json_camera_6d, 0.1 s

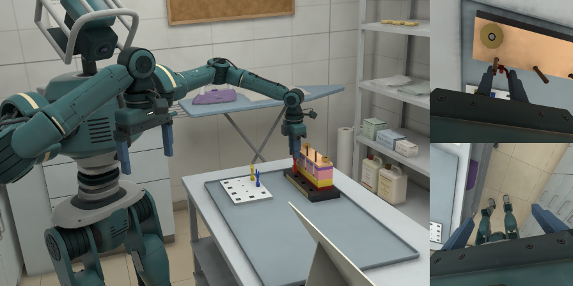R -144 35 964, 6 94 33, -65 29 -70, 110. L 293 38 1643, 7 94 33, 24 31 -92, 28. Base. Camera 1573, -6 -94 -33
{"right": {"position": [-0.144, 0.035, 0.964], "rotation": [0.755, 0.172, -0.633, -0.653, 0.291, -0.699], "gripper": 0.110}, "left": {"position": [0.293, 0.038, 1.643], "rotation": [0.968, -0.142, 0.209, 0.244, 0.310, -0.919], "gripper": 0.028}, "base": [0.000, 0.000, 0.000]}

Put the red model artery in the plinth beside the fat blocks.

{"right": {"position": [-0.145, 0.035, 0.964], "rotation": [0.755, 0.172, -0.633, -0.653, 0.291, -0.699], "gripper": 0.110}, "left": {"position": [0.293, 0.041, 1.644], "rotation": [0.968, -0.144, 0.207, 0.243, 0.310, -0.919], "gripper": 0.020}, "base": [0.000, 0.000, 0.000]}
